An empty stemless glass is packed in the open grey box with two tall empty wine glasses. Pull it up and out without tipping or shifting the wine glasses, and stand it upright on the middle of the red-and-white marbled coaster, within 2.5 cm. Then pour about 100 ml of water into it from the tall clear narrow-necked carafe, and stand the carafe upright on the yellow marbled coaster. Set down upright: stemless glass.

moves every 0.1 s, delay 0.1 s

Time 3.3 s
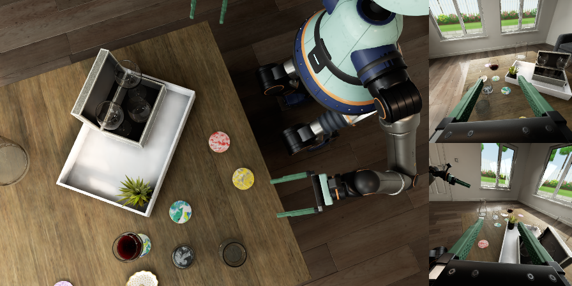C577 R491755408485515402401494514080e554788487 L538755273406531485483497599080e644788293

hold
R500502500 L500502500
R500508500e500508500 L500508500e500508500
R500515500e499516500 L500516500e500516499
R500521500e500521500 L500522500e500521501
R500526500e503523499 L500526500e502523504
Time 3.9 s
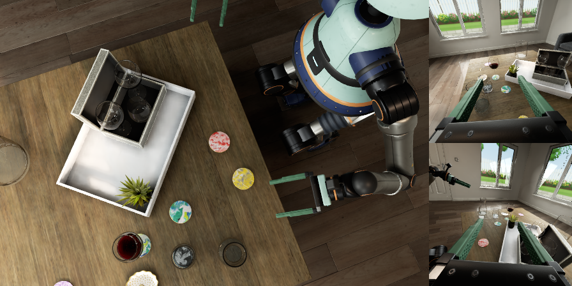C577 R491760408485515402401494515080e555792487 L538761273406531485483497599080e644791293

R500526500e503523499 L500526500e502523504
R500522500e500521500 L500521500e500521501
R500520500e500520500 L500519500e499520500
R500519500e499519500 L500518500e499519499
R500519500e499519500 L500519500e500520499
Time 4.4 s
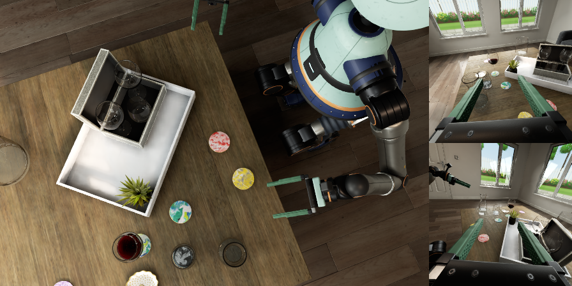C577 R491773408485515402401494514080e555804486 L538773273406531485483497599080e645803294

R500519500e499519501 L500519500e500520499
R500517500e498519501 L500517500e499519498
R500512500e496516501 L500512500e498516494
L500505500
hold
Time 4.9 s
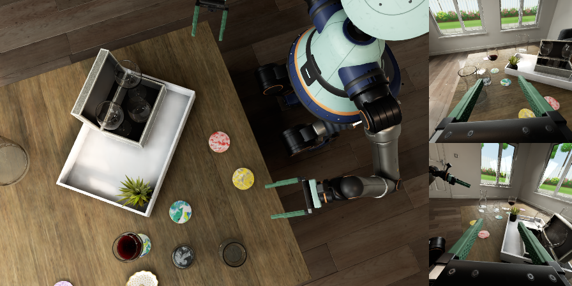C577 R491781408485515402401494514080e554815487 L538782273406531485483497599080e644814293

hold
hold
hold
R499502498501502499500
R497503496503504498500
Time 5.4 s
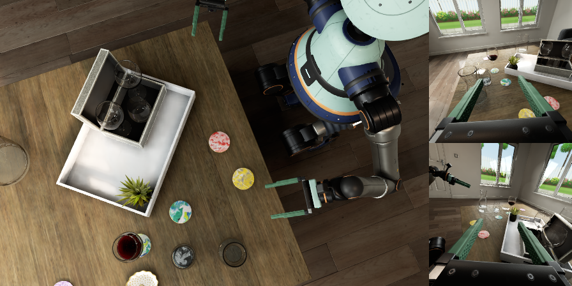C577 R491781407484515403401495516080e554814487 L538782273406531485483497599080e644814293

R493506494506507497500
R490508491508509495500
R489509489510512494500
R488510489511513494500
R488510488511513494500
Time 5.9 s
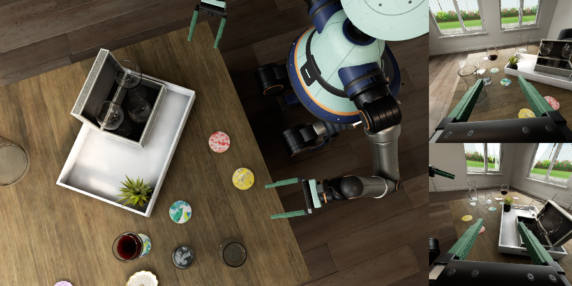C577 R486785402468533411406499533080e550808492 L538782273406531485483497599080e644814293

R488510488510514493500e479487500
R488510489510514493500e477491493
R487511488509515494500
R485511487508516495500
R484511486507516495500
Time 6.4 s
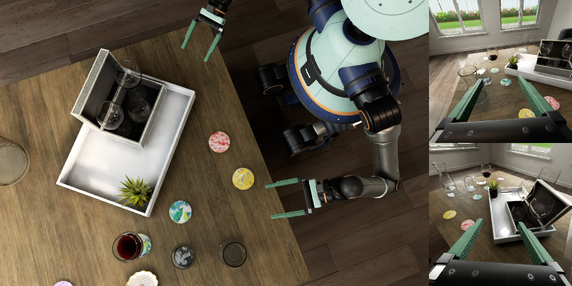C577 R479791395451552430418501558080e537803487 L538782273406531485483497599080e644814293

R483511486506517495500
R482511484505518496500
R482511484504518497500
R481511484503518497500
R480511482502518498500
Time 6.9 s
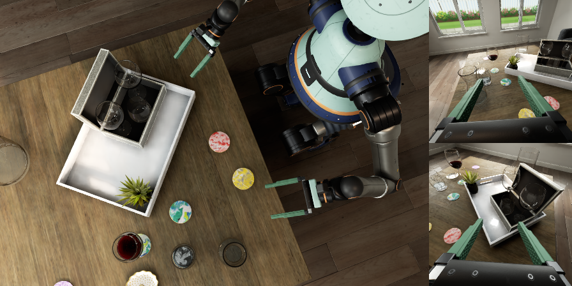C577 R469797386436561454442501581080e525805467 L538782273406531485483497599080e644814293

R481511482501518499500e486499465
R481511482501518499500e484491471
R480511482501518499500e480481476
R481511482500518500500e477471480
R481512481500519500500e477465478
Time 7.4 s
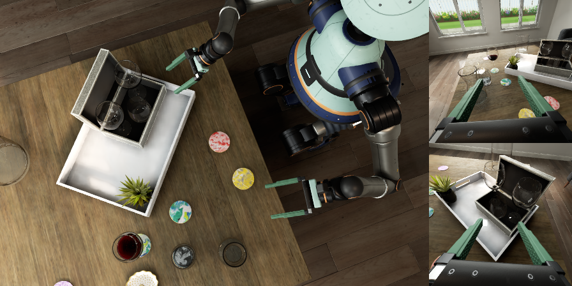C577 R459802377426563476470500595080e518801454 L538782273406531485483497599080e644814293

R479513479500518502500e479462472
R478515476500516504500e484465467
R476517477499514506500e491474465
R476516481499511506500e497482467
R478516488499506504500e498485476
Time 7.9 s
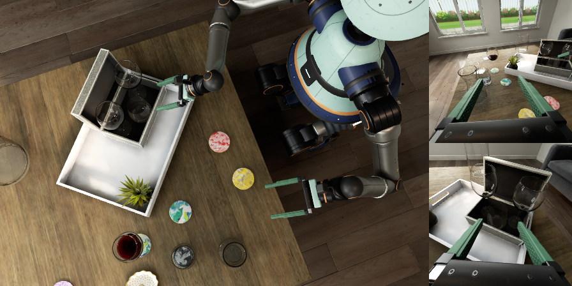C577 R445811364417556503503499600080e509781433 L538782273406531485483497599080e644814293

R481514494499502502500e499490487
R486511498e499494492
R492508499e499496496
R496504500
hold
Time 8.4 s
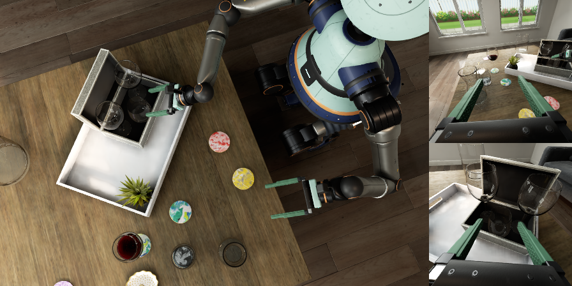C577 R438815363416554504505500600080e508777429 L538782273406531485483497599080e644814293

hold
hold
R496503500
R491507500e500498495
R485511501e500496493
R482513501500500500500e500494489
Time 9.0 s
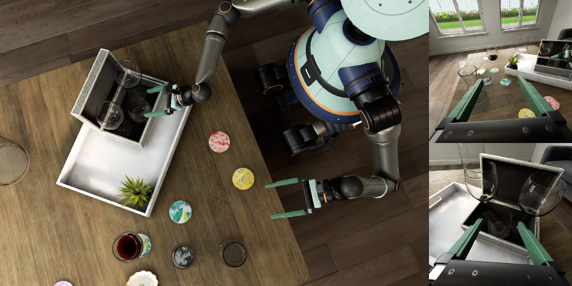C577 R435817363416554504505500600080e508777428 L538782273406531485483497599080e644814293

R483513501e501494490
R485510501e501494490
R487509501e501495490
R488508501e501497488
R490506500e502498491
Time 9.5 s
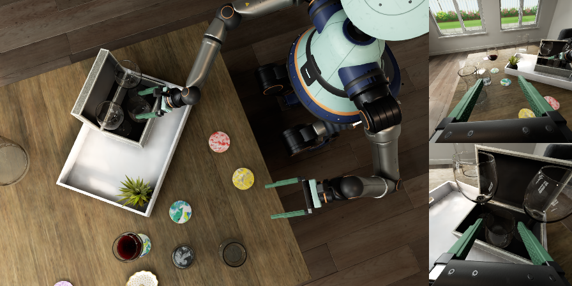C577 R427824363416554504505500600080e509774422 L538782273406531485483497599080e644814293

R493504501e501499494
R497502500e500499495
Re500500498
hold
hold
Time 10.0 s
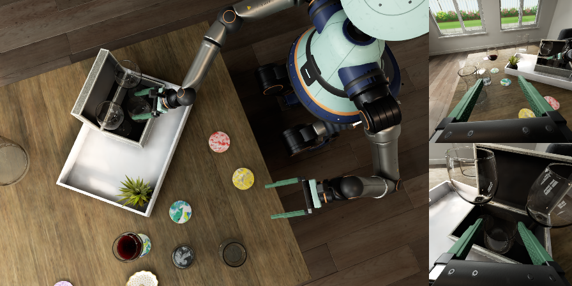C577 R424825363416554504505500600080e510774420 L538782273406531485483497599080e644814293

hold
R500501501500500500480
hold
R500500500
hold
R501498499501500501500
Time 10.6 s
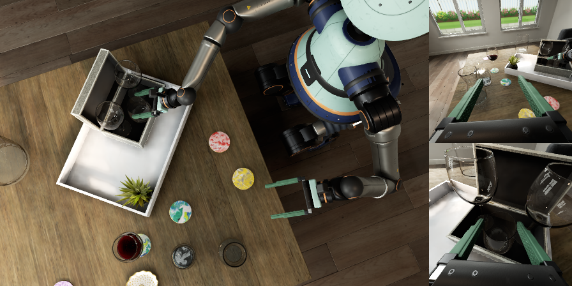C577 R424825363416554504505500600075e510774420 L538782273406531485483497599080e644814293

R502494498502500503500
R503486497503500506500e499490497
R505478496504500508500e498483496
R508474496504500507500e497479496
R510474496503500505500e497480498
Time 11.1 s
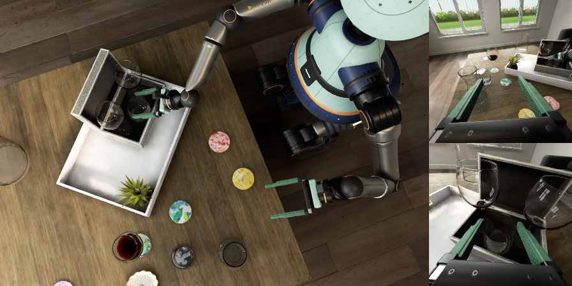C577 R426818362411546506505495600076e509767419 L538782273406531485483497599080e644814293

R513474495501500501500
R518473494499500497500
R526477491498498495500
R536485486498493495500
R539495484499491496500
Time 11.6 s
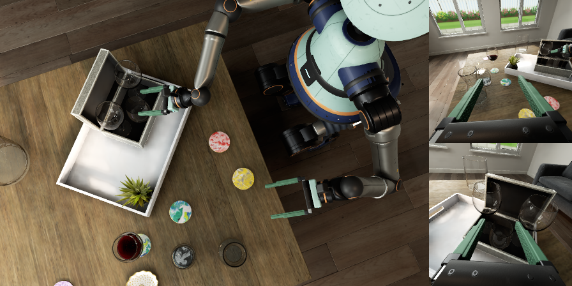C577 R437805358412547504502496600060e507757424 L538782273406531485483497599080e644814293

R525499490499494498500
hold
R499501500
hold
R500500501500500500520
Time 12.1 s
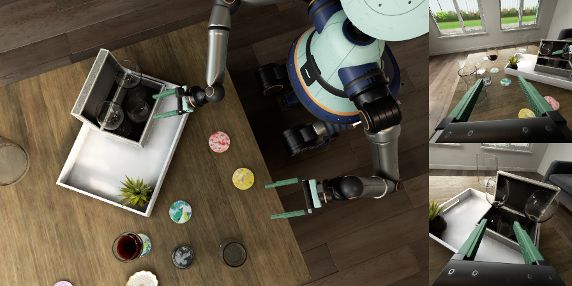C577 R445804355413549497494497600060e507756425 L538782273406531485483497599080e644814293

R499504504500502499500
R496508507499504498500
R493516512498506497500
R489521516498508497500
R485521514498507497500
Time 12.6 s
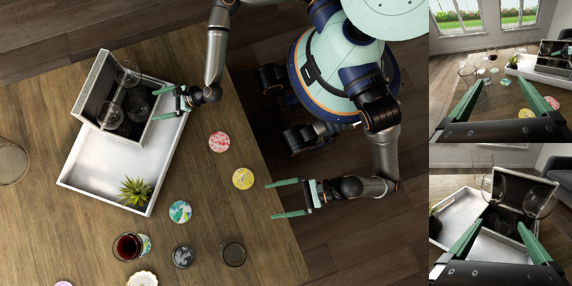C577 R443809359415552502501499600080e507760426 L538782273406531485483497599080e644814293

R485517508499504498500
R488511504
R492506501
R495503501
hold
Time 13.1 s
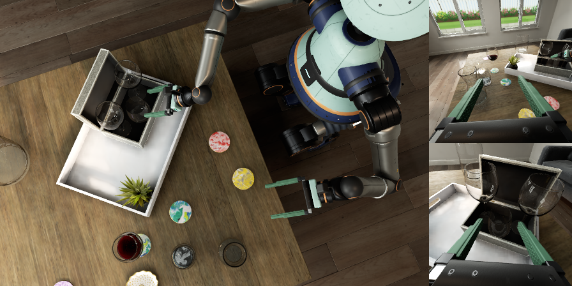C577 R437816362416554506507500600080e507763424 L538782273406531485483497599080e644814293

R500500500
hold
hold
R496502500
R491506501
R485511502
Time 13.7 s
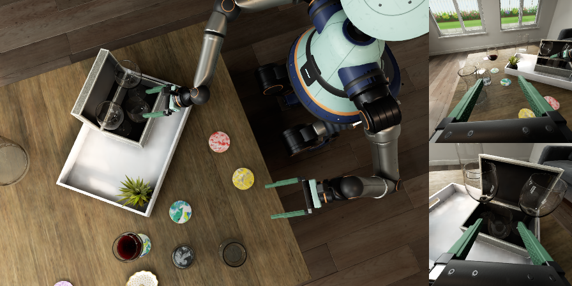C577 R434817363416554506507500600080e507764424 L538782273406531485483497599080e644814293

R481513503
R483513502
R485510501
R486509501
R487509501
